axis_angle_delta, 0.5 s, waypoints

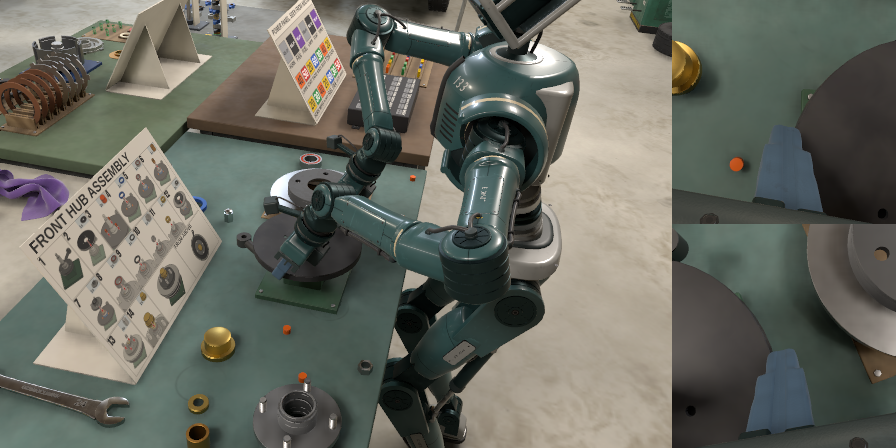R 345 113 110, 46 -9 -88, -16 -99 1, 0. L 388 341 109, 46 -6 -88, -17 -99 -2, 0. Base. Camera 126 1195 845, 15 -81 -57, -97 -23 6

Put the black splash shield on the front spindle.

right position: -0.1 0.4 -0.6; rotation: 0.76 -0.35 0.55 1.0; gripper: 0.0
left position: -0.1 -0.4 -0.6; rotation: -0.91 -0.16 -0.38 0.8
base: 0.0 0.0 0.0
